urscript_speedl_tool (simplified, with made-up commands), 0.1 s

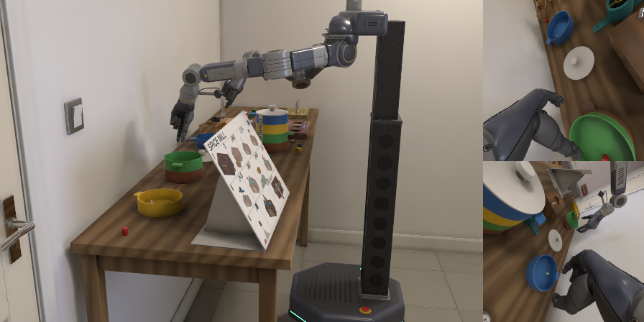R -57 418 2302, -45 89 9, -21 0 -98, 27, tips 15 17 124, 15 76 126, 6 43 74, -10 40 66, -21 39 59. L -219 461 1867, -21 91 -37, 20 -33 -92, 91, tips 15 7 125, 24 -99 126, 7 -99 126, -10 -40 64, -21 -38 57. Base. Camera 596, 0 28 96, 100 0 0

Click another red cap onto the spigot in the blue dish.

right: speedl(in_tool([-0.117, -0.082, 0.208, 0.57, -0.02, 1.06]), a=5)
right: rq_move(182)
right: set_thumb([0.000, 0.000, 0.000])
right: set_index([0.000, 0.000, 0.000])
right: set_middle([0.000, 0.000, 0.000])
right: set_ring([0.000, 0.000, 0.000])
right: set_little([0.000, 0.000, 0.000])
left: speedl(in_tool([0.000, 0.001, -0.008, 0.00, 0.00, 0.00]), a=5)
left: rq_move(0)
left: set_thumb([0.000, 0.000, 0.000])
left: set_index([0.000, -0.017, -0.002])
left: set_middle([0.000, 0.000, 0.000])
left: set_ring([0.000, 0.000, 0.000])
left: set_little([0.000, 0.000, 0.000])
set_base([0.000, 0.000, 0.00])
